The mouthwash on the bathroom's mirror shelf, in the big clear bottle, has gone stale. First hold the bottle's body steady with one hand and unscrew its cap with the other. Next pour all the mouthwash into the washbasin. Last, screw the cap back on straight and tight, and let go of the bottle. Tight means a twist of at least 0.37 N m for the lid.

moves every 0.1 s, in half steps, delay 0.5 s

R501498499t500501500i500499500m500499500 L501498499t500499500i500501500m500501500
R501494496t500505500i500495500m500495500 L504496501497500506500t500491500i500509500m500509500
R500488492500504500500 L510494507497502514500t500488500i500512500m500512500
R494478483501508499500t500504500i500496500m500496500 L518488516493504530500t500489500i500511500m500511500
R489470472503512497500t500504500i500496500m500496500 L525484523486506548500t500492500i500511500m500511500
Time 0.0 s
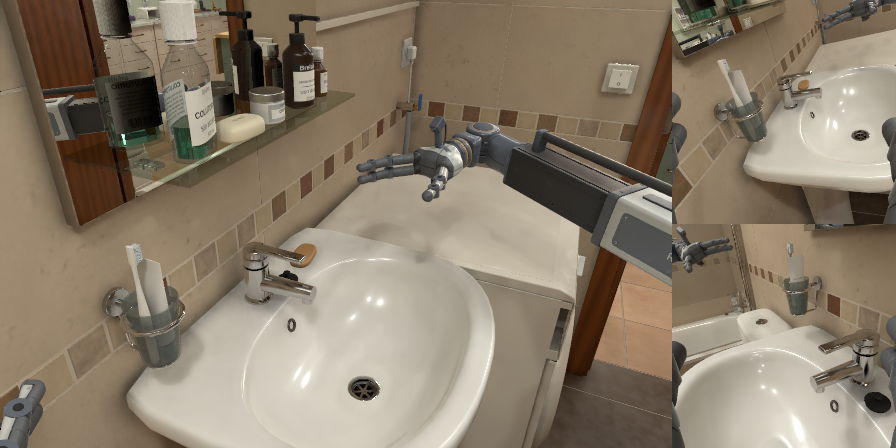C529 R520585436425507435435507576126t500425646i512574647m488574647e579582455 L457579307509507599594532489126t500575645i512426647m488426647e476577250

R486458460503516497500 L534478534480512568500t500493500i500509500m500509500
R482446450503520497500t500503501i500497501m500497501 L542474542474518585500t500494500i500504500m500504500
R477440446504522496500t500516503i500488502m500488502 L548472548472526593500i500499500m500499500
R476438442504524496500t500504501i500496501m500496501 L551470548472532596500t500496501i500507500m500507500
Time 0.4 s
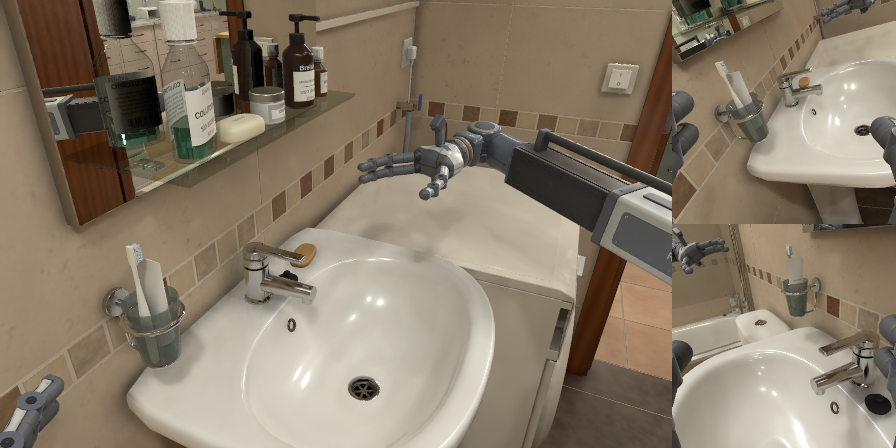C529 R519583435423508437437507577121t500430646i512568647m488568647e579580452 L459579308509511599589543487109t500564646i512438647m488438647e478574251

R476438442501524496500t500515502i500488502m500488502 L551472548472538596500t500501500i500503500m500503500
R475438443501524496500t500492497i500506498m500506498 L551472548470542595500t500499500i500501500m500501500
R470438445504524496500 L549472550470548592500t500484499i500511500m500511500
R468438445504526496500 L548472548467552589500t500498499i500499499m500499499
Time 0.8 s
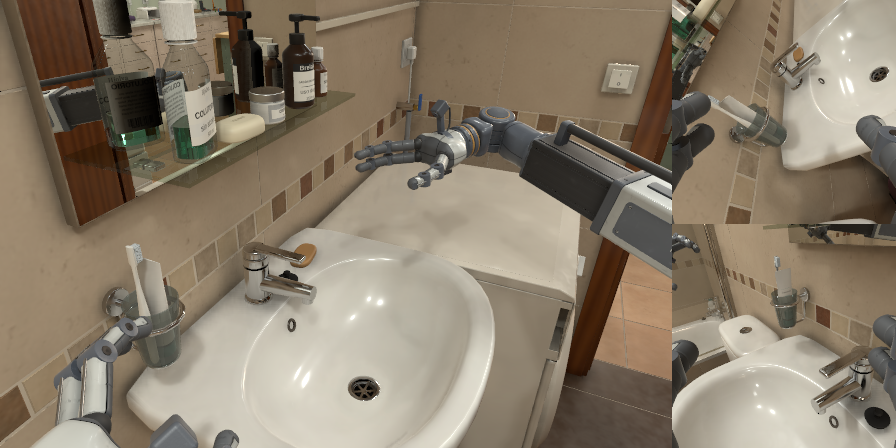C529 R514571424414513450451506587103t500440648i512560648m488560648e580569436 L468574318508538592539584462095t500556646i512444647m488444647e486559262

R462442448504526496500t500496499 L548474548466558585500t500492500i500507500m500507500
R458444449504524496500 L548474548465562581500t500507500i500494500m500494500
R449446452504524496500 L548474548463564576500
R445450456501524496500 L549472550460568574500
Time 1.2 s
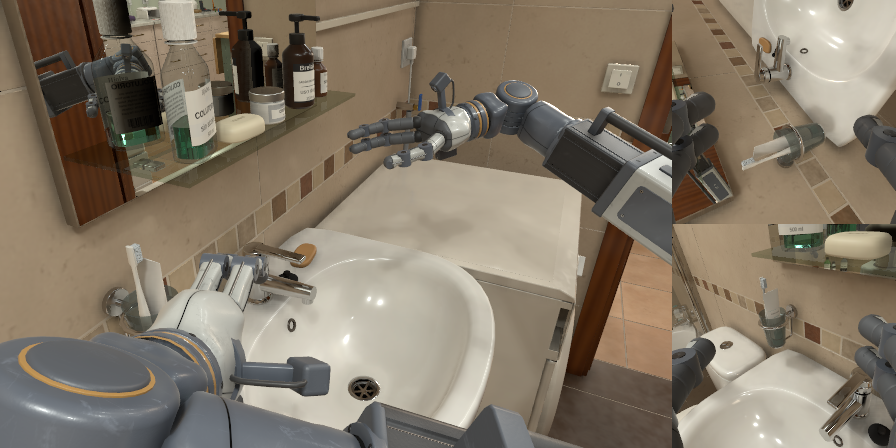C529 R508560413408517465465505594106t500438647i512561648m488561648e580557417 L478570328503558581472578444086t500552646i512449647m488449647e499544277

R442454459501524496500 L548474548459570569500
R441456463504524496500 L547476547458572562500
R445462467504520496500 L541478541460564551500
R456468473503516497500 L535482535465554541500
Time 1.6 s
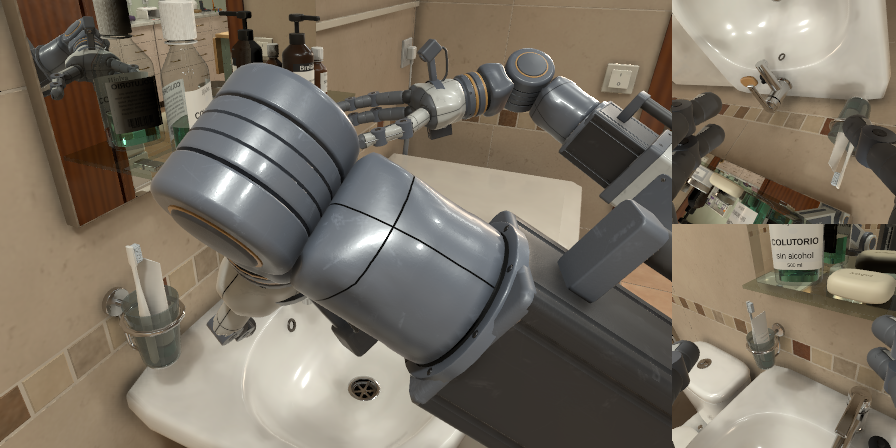C529 R496547402403522486486503599113t500434645i512564647m488564647e575546399 L489564339492579560410520462087t500552646i512448647m488448647e512531294

R469476480501512499500 L525488525473540530500
R480482486501508499500 L518490516484526518500
R492490492500504500500 L510494507492514508500
R499496496501502501500
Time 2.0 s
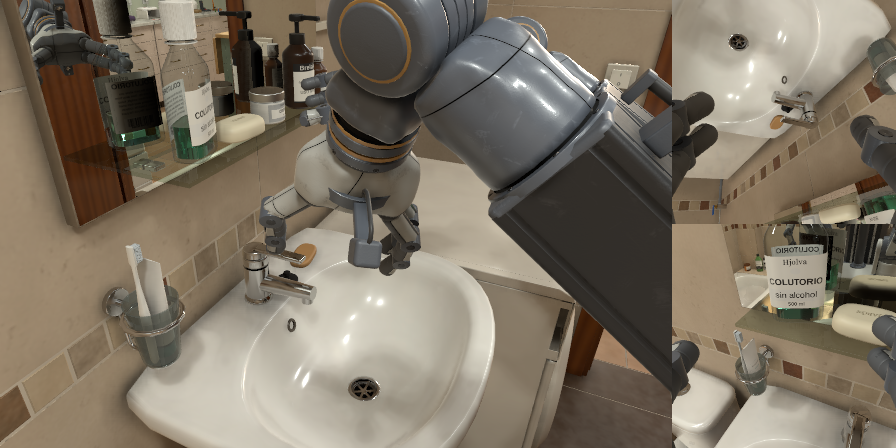C529 R484538394403525502502501600113t500434646i512565647m488565647e564537386 L498560348480589541404473512089t500554646i512447647m488447647e526521312

hold
R501498499500500500500
hold
hold
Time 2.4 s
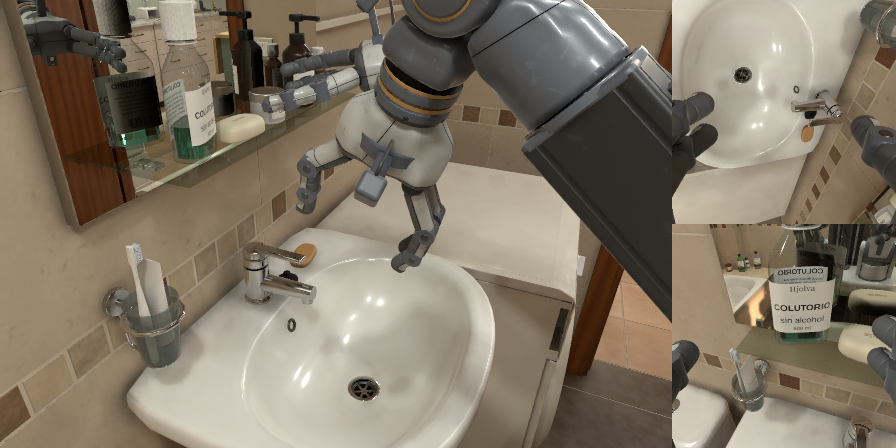C529 R480536392404526507507500600113t500434646i512565647m488565647e559533380 L501559351476591535412465531089t500554646i512447647m488447647e531519319

hold
R503496500 L503496500
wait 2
R500498500t500501500i500499500m500499500 L501496499
R492500503t500506500i500495500m500495500
R480504508
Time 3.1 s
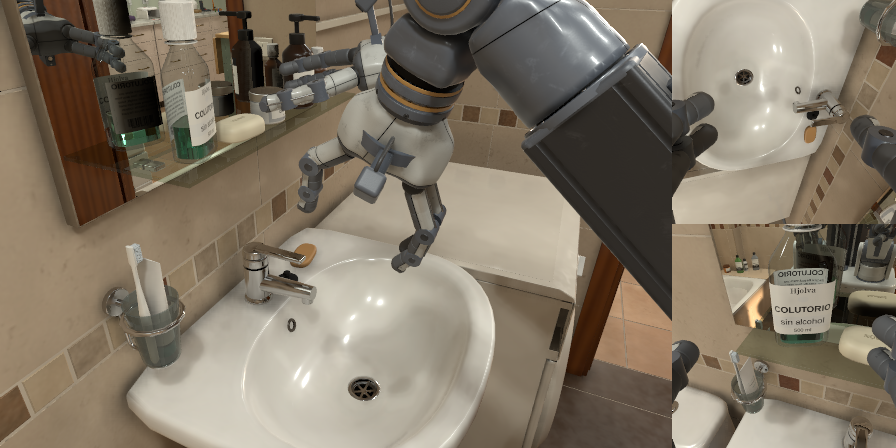C529 R480535392404526508508500600113t500434646i512565647m488565647e559533380 L501558351476591535412465532089t500554646i512447647m488447647e531519319

R465508516i500495500m500495500
R450512521t500502500i500495500m500495500
R443514523i500495500m500495500
R441512523500502500500t500502500i500495500m500495500
R441510517t500503500i500495500m500495500
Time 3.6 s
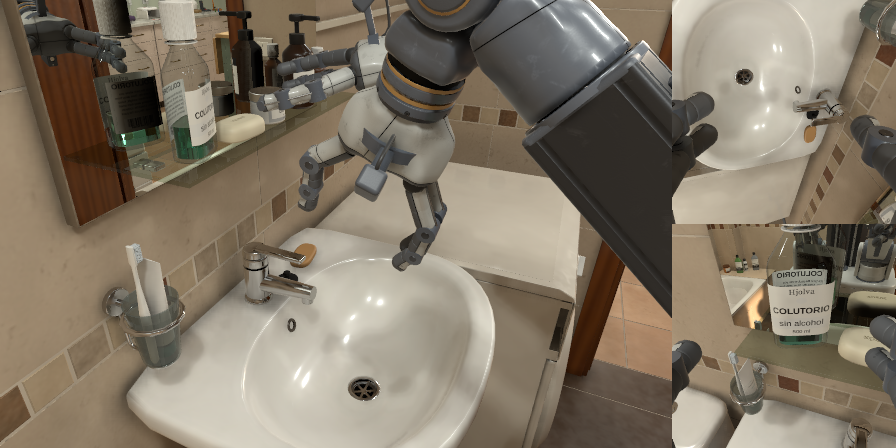C529 R478536393404526507508500600105t500438646i512561647m488561647e556533381 L501558351476591535412465532089t500554646i512447647m488447647e531518319

R441508511t500504500i500495500m500495500
R448506507t500504500i500495500m500495500
R458502506t500504500i500495500m500495500
R472500503t500504500i500495500m500495500
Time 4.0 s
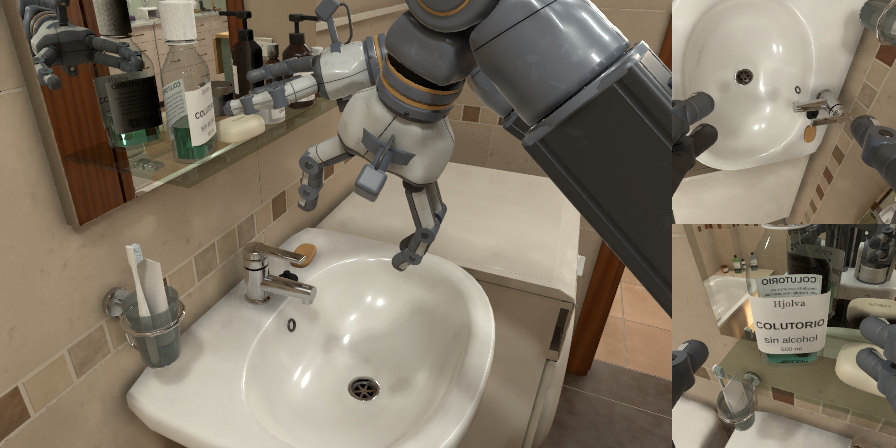C529 R465540398404526508508500600098t500441646i512555647m488555647e545535385 L501558351476591535412465532089t500554646i512447647m488447647e531518319

R483498500t500504500i500495500m500495500
R494498500t500504500i500495500m500495500
Rt500504500i500495500m500495500
Rt500504500i500495500m500495500
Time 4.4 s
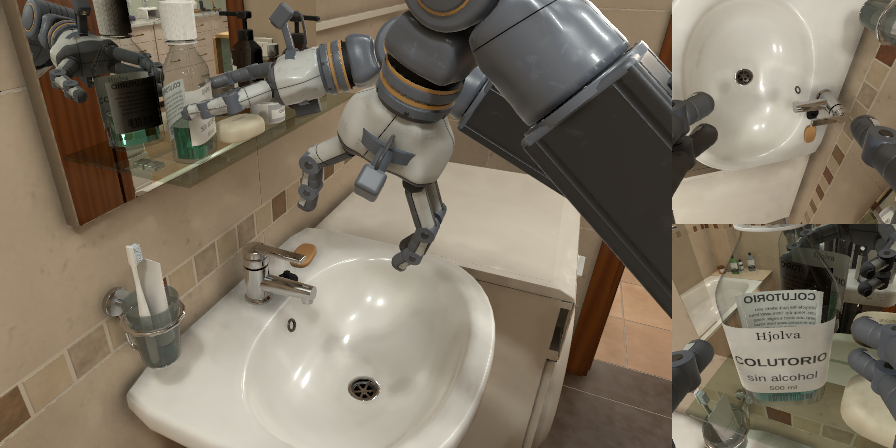C529 R453542400404526508508500600086t500446646i512549646m488549646e534536387 L501558351476591535412465532089t500554646i512447647m488447647e531518319

R501496499t500504500i500495500m500495500
Rt500504500i500495500m500495500
Rt500504500i500495500m500495500
Rt500501500i500499500m500499500
